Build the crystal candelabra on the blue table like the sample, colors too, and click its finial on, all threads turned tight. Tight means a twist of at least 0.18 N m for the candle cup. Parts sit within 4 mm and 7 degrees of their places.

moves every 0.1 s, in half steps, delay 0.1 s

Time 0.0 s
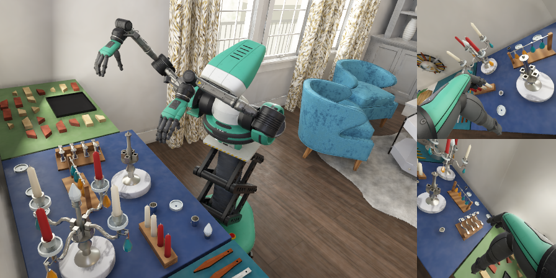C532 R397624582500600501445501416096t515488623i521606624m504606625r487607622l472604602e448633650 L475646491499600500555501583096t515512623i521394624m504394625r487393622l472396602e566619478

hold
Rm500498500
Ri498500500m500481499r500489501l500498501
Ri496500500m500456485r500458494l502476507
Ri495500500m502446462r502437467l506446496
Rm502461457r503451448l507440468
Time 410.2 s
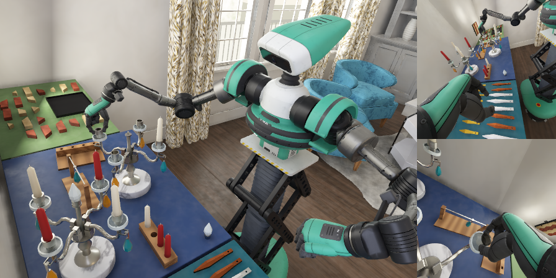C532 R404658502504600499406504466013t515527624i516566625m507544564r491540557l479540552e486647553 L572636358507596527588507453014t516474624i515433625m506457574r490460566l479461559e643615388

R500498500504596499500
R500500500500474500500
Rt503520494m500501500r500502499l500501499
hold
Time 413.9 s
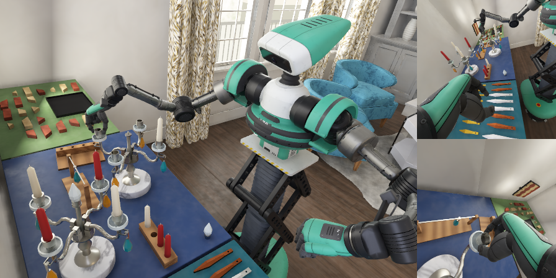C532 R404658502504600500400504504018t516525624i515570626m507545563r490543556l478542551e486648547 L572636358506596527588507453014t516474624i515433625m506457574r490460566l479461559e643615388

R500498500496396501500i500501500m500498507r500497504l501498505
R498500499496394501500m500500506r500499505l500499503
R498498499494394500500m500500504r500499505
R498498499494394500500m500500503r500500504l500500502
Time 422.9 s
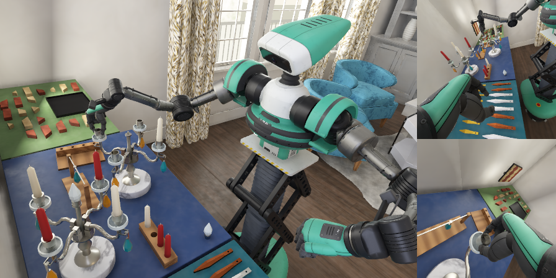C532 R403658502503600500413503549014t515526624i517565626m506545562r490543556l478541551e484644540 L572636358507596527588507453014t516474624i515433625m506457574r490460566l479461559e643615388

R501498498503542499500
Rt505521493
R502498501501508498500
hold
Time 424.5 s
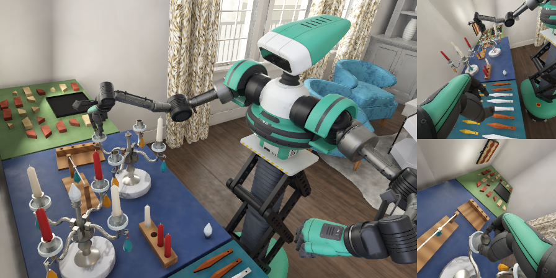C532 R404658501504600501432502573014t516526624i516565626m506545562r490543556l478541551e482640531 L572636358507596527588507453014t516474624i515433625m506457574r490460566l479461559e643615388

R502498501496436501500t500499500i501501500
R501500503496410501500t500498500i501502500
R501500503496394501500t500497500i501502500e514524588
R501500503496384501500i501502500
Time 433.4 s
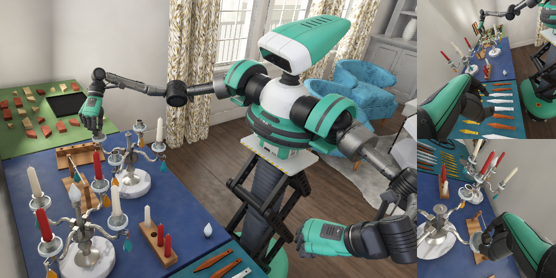C532 R403658501504600501481502402012t515528624i516567625m507544571r490541563l479539556e478630548 L572636358507596527588507453014t516474624i515433625m506457574r490460566l479461559e643615388

R500498500502596501500m500500497r500500497l500500498
R500498500502598501500m500500497r500500497l500500498
R500498500502598501500
R501498498504598499500m500500497r500501497l500501498
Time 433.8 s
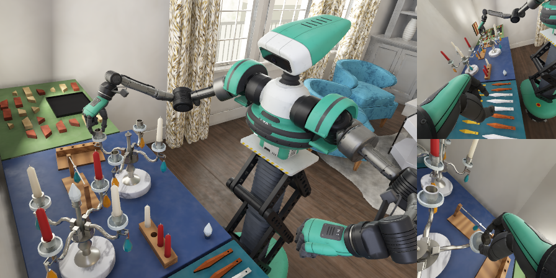C532 R404658501504600501426504433012t515528624i515567625m507544567r490540559l479539554e484641557 L572636358506596527588507453014t516474624i515433625m506457574r490460566l479461559e643615388

R499498497504600499500
R499498497504600499500m500500497
R498498499504598501500t503520494m500501498r500501499l500501499
R500498500504598501500
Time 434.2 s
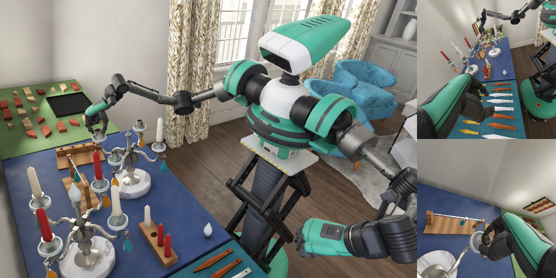C532 R404658501504600500400504495013t515528624i515566625m507544564r490541557l479540552e485644554 L572636358507596527588507453014t516474624i515433625m506457574r490460566l479461559e643615388

R500498500504598499500
R500498500504592499500i503482495r499501499
R500498500504580499500
R500498500504560499500
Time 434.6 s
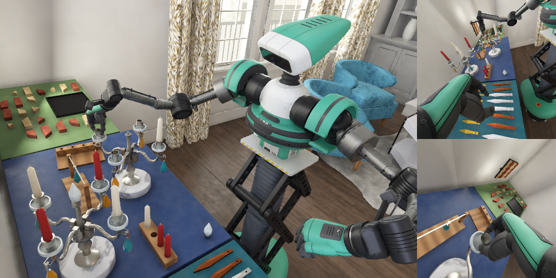C532 R404658501503600500417502556013t515528624i516566625m507545563r490542556l478541551e483642541 L572636358507596527588507453014t516474624i515433625m506457574r490460566l479461559e643615388

R500498500503540499500
R500498500503522499500
hold
hold
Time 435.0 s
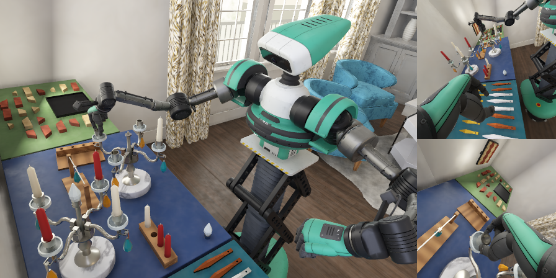C532 R404658501503600501434501575013t514528624i516566625m507545563r490543556l478541551e481638533 L572636358507596527588507453014t516474624i515433625m506457574r490460566l479461559e643615388

R500498500498492499500t503516496i501487496
R500498500498480499500t501505499i500495499
R500500500498458499500t500499500i500501500
R499500502498436499500t500499500i501501500
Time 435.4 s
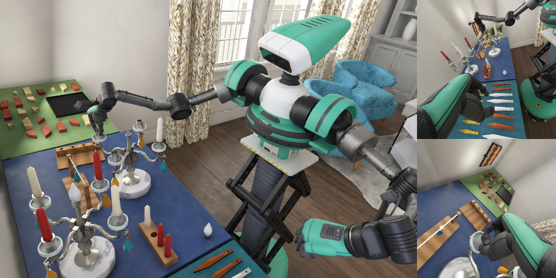C532 R403658501503600501427502569014t515527625i515567625m507545563r490543556l478541551e482639534 L572636358507596527588507453014t516474624i515433625m506457574r490460566l479461559e643615388

R499500502496410499500t499499500i501502500
R501500503494394498500t499498500i500502500
R502500501494384498500t499497500i500503500
R502500501494382500500i500501500
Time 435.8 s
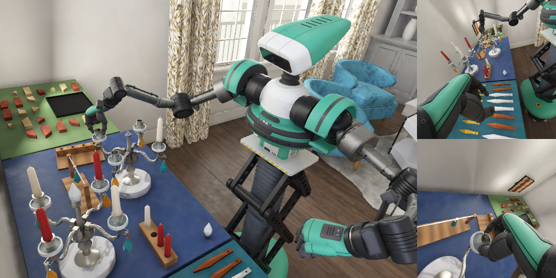C532 R404658501504600501401504513018t515524625i516570625m507545563r490543556l478541551e484644547 L572636358506596527588507453014t516474624i515433625m506457574r490460566l479461559e643615388

R500498500494382500500m500499505r500498503l501498502
R500498500494382500500t500499500i499500500m500498507r500498506l501498505
R500500500494382498500m500498508r500499505l501498505
R500500500492384497500t501500500m499500506r500500503
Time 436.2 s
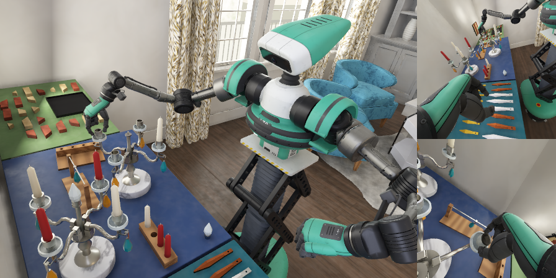C532 R404658501504600502423504437020t514522625i515571625m507543569r490540560l479539555e485643557 L572636358506596527588507453014t516474624i515433625m506457574r490460566l479461559e643615388

R499500502492388497500r500500502l500500502
R498500499494394500500r500500502l500500502
R501498498496412501500m500500501r500500502
R501498498496434501500m500500501r500500502l501500502
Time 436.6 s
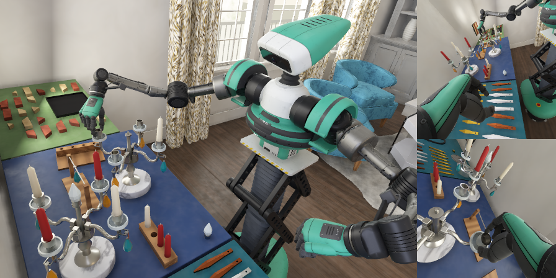C532 R403658501505600501487502401020t515522625i515571626m506544573r490541563l478539558e479632550 L572636358507596527588507453014t516474624i515433625m506457574r490460566l479461559e643615388

R502498501497462501500r500500502
R501500503500484500500
R501500504502496501500
R499500502
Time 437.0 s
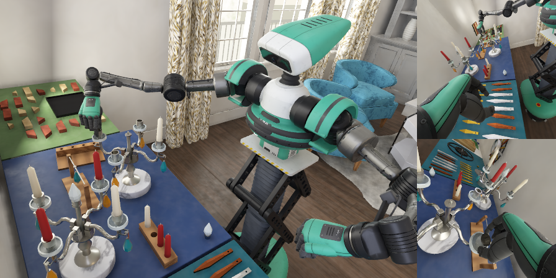C532 R404658501505600501510500401020t515522625i515571626m506543574r490541565l479539559e475621541 L572636358507596527588507453014t516474624i515433625m506457574r490460566l479461559e643615388

hold
hold
R500500500500502500500t500505500i500496500
R500500500500504500500t500506500i500495500
R500502500500506500500t500506500i500494500
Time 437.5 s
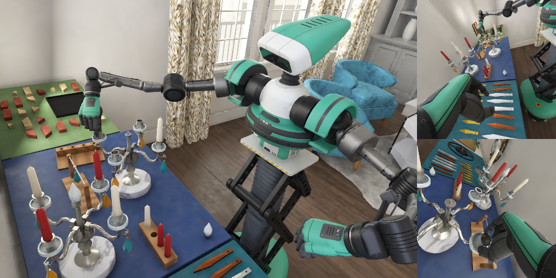C532 R403658501504600501510501400017t515524625i515569626m506543574r490541565l479539559e475621541 L572636358507596527588507453014t516474624i515433625m506457574r490460566l479461559e643615388

R500502500500506500500t500502500i500499500
R500500500500506500500t501509498i501492498
R500500500500506500500t502516495i502485495m500500497r500500497l500500498
R500500500502514501500t503521493i503480493l501500497
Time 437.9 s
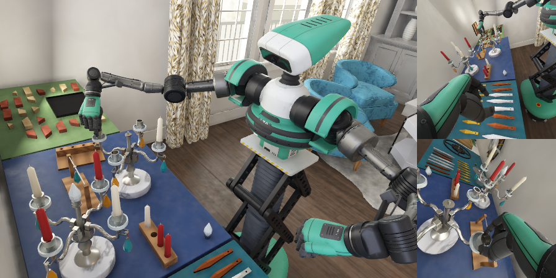C532 R403658501504600501506501400014t515526625i515567626m506543574r490541565l479539559e475623543 L572636358506596527588507453014t516474624i515433625m506457574r490460566l479461559e643615388

R500500500502528501500m500500497r500500497
R499500502502552501500t503521494m500500497r500500497l501501497
R499500502502572501500m500500497
R501500503503588499500i502481494m500500497r500500497l500500498
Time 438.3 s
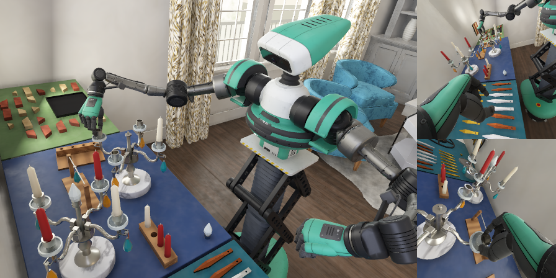C532 R403658501504600502481502402013t515527624i516566625m506544569r490541561l479539555e478630548 L572636358507596527588507453014t516474624i515433625m506457574r490460566l479461559e643615388

R502500501504594499500m500500497r500501497l500500498
R501498498504598501500
R501498498504598501500m500500497r500501498l500501498
R501500498502598501500
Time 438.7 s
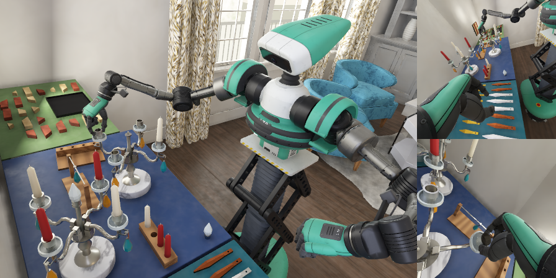C532 R404658501504600502425504433013t514527624i515566625m506544566r490541558l479540553e483641557 L572636358506596527588507453014t516474624i515433625m506457574r490460566l479461559e643615388

R501500498502598501500
R501500498504600501500m500501498r500501499l500501499
R501500498504600499500
R501500498504598499500
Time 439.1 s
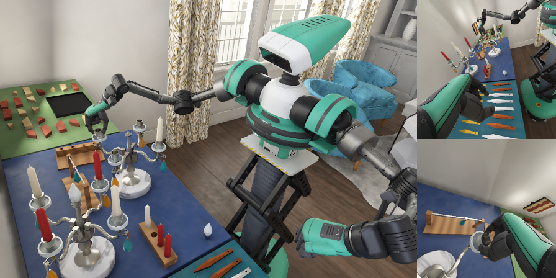C532 R404658501504600501400504495013t514527624i515566625m506544563r490542557l478541552e485644555 L572636358507596527588507453014t516474624i515433625m506457574r490460566l479461559e643615388

R501500498504596499500
R501500498504590499500
R501500498504580499500
R500498500504560499500
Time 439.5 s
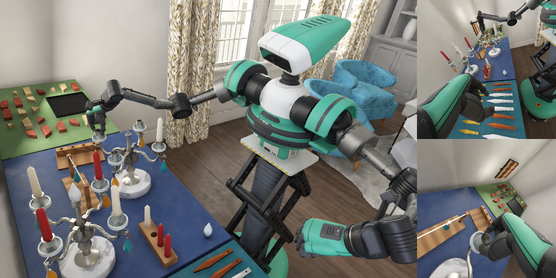C532 R403658501503600500417503555014t514527624i515566625m506545562r490542556l478541551e482642542 L572636358507596527588507453014t516474624i515433625m506457574r490460566l479461559e643615388

R500498500503542499500
R500500500501522498500
hold
hold
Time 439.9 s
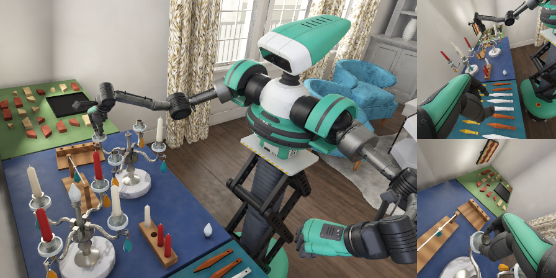C532 R403658501503600501433502575014t514527624i515566625m506545562r490542556l478541551e481638533 L572636358507596527588507453014t516474624i515433625m506457574r490460566l479461559e643615388

hold
R502498501500492500500t502511498i501490498
R501498498500480500500t499500500i500499500
R500500500498458499500t500499500i500501500
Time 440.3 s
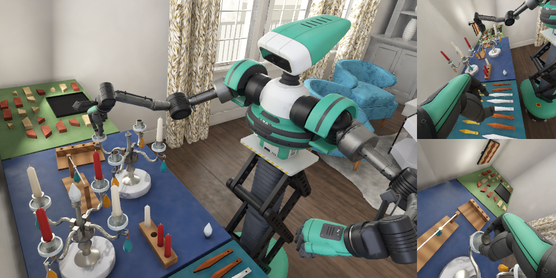C532 R403658501503600501431502572014t514526624i515567625m506545562r490542556l478541551e481638533 L572636358507596527588507453014t516474624i515433625m506457574r490460566l479461559e643615388

R500500500496436499500t500499500i500501500
R501500503496412499500t500498500i500501500e509524582
R502500501496394499500t500497500i500502500
R502500501494384498500
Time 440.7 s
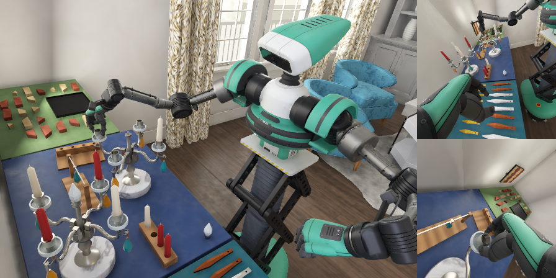C532 R404658501504600501405503532018t514524625i515569625m506545562r490542556l478541551e483642543 L572636358506596527588507453014t516474624i515433625m506457574r490460566l479461559e643615388

R502498501494382500500
R501498503494384500500t501499500m500499505r500499504l501498502
R500498500494384500500m500498507l501498505
R500500500492382497500t501500500m500499507l500499505
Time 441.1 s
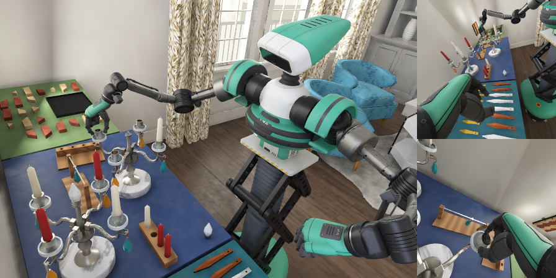C532 R404658501504600502411505454020t514522625i515570625m506544565r490542559l479540553e485643557 L572636358506596527588507453014t516474624i515433625m506457574r490460566l479461559e643615388

R500500500492382497500m500500502r500500502l500499503
R499498502492388497500m500500502r500500502l500500502
R500498500494394500500m500500502
R500498500496412501500i500501500m500499503r500500502l501500502
